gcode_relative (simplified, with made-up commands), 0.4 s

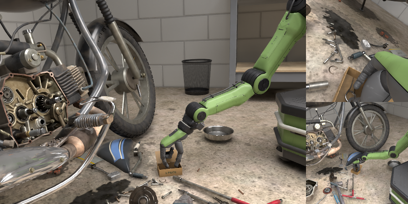R 627 -284 33, 5 8 -100, 91 -41 1, 9, tips 15 29 124, 16 64 125, 6 44 74, -10 40 66. Camera 1140 579 519, -45 -86 -23, -88 47 -4

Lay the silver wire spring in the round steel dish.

G91 G1 X0.0 Y0.0 Z-8.0 A0.0 B0.0 C0.0 S8.5
M100 (thumb) 0.0 1.3 0.1
M100 (index) -1.0 -0.8 -0.1
